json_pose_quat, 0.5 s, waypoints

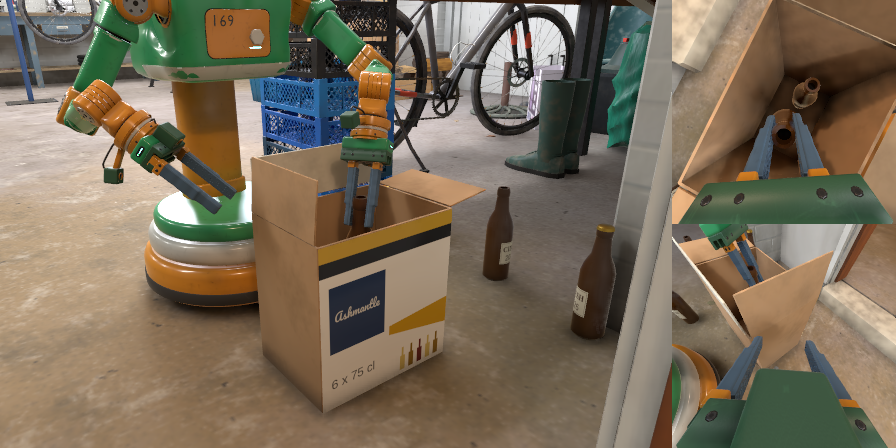R 377 -166 335, 52 57 -63, 74 -67 0, 63. L 455 46 275, 23 -32 -92, -83 -55 -1, 25. Camera 1101 -441 573, -77 53 -35, 57 82 -2
{"right": {"position": [0.377, -0.166, 0.335], "rotation": [0.174, -0.825, -0.369, -0.391], "gripper": 0.063}, "left": {"position": [0.455, 0.046, 0.275], "rotation": [0.088, 0.862, -0.466, 0.179], "gripper": 0.025}}

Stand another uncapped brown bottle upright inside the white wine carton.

{"left": {"position": [0.447, 0.034, 0.198], "rotation": [0.091, 0.858, -0.475, 0.173], "gripper": 0.000}}
